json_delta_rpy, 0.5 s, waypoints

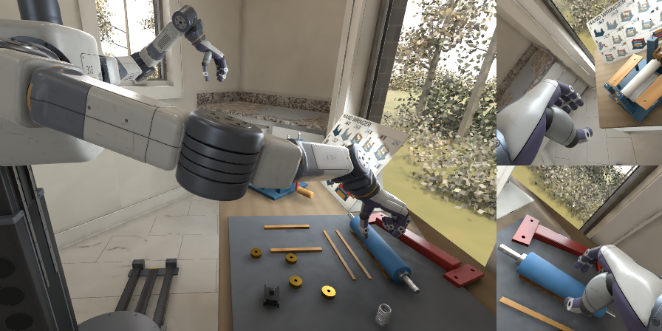R 768 -296 899, 11 -2 -99, 98 -19 11, 56, tips 15 12 125, 24 82 126, 7 82 125, -10 40 66, -22 39 59. L 471 350 1219, 0 0 -100, -98 -20 0, 42, tips 15 -18 125, 21 -75 125, 4 -76 125, -12 -76 122, -27 -78 109. Base. Camera 292 -714 1258, 28 89 -35, 96 -28 4

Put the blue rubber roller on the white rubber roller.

{"right": {"position": {"x": 0.7, "y": 0.0, "z": -40.3}, "rotation": {"roll": 0.0, "pitch": -0.1, "yaw": -0.1}, "grip": 0.59, "thumb": {"thumb_x": 0.1, "thumb_y": -0.7, "thumb_z": 0.0}, "index": {"index_x": 0.0, "index_y": 0.2, "index_z": 0.0}, "middle": {"middle_x": 0.0, "middle_y": 0.2, "middle_z": 0.0}, "ring": {"ring_x": 0.0, "ring_y": 0.1, "ring_z": 0.1}, "little": {"little_x": 0.2, "little_y": 0.0, "little_z": -0.5}}, "left": {"position": {"x": 0.3, "y": -0.1, "z": -0.1}, "thumb": {"thumb_x": 0.4, "thumb_y": 0.8, "thumb_z": -0.5}, "index": {"index_x": -0.3, "index_y": 0.6, "index_z": 0.6}, "ring": {"ring_x": 0.0, "ring_y": 0.2, "ring_z": 0.0}}, "base": {"forward": 0.0, "left": 0.1, "turn_left": 0.0}}
